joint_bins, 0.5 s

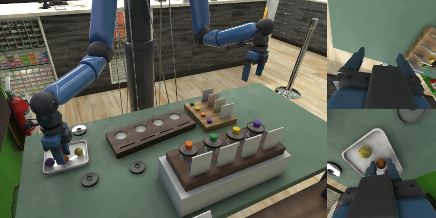R joints 53 17 71 0 -88 -109, 356 -581 887, 0 0 -100, 83 -56 0, 34. L joints 12 7 108 0 -114 -12, 455 296 1012, 0 0 -100, 0 -100 0, 94. Torso joints 830. Base. Camera 1001 -597 1466, -68 47 -56, 56 83 1

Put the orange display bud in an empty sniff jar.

128 128 128 128 128 128 61 128 128 128 128 128 128 255 128 128 128 128
